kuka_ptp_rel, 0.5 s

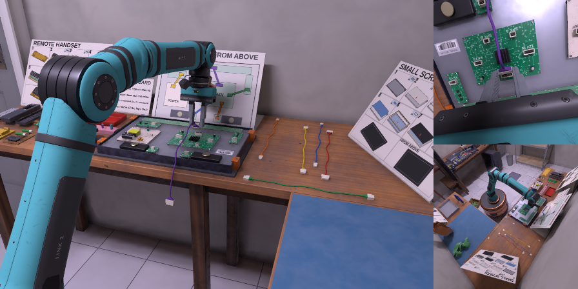R joints -4 28 72 -1 94 -5, 875 48 881, -23 -3 -97, -15 99 1, 26. Base. Camera -105 -508 1347, 81 40 -44, 44 -90 -1

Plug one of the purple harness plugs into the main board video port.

PTP_REL {A1 0.03, A2 0.84, A3 -0.07, A4 -0.18, A5 -1.09, A6 0.06}
GRIP(21.8)
